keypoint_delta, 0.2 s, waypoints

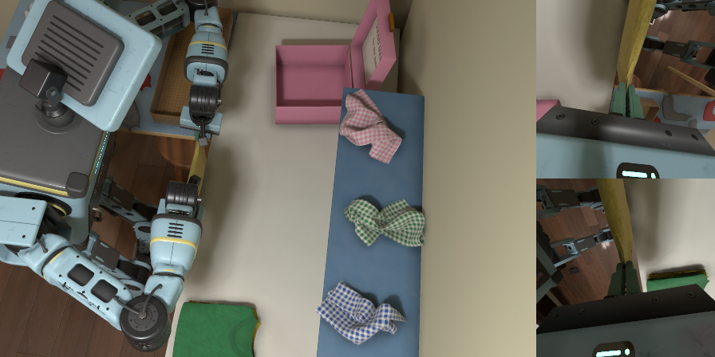R -248 1415 550, -17 98 2, 98 18 -13, 4. L -210 1418 829, -16 99 3, -98 -16 14, 4. Base. Camera 2399, -1 90 44, 100 1 0

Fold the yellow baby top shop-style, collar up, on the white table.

R515520498504501499495499500 L514519498506501499497499500 B500500500
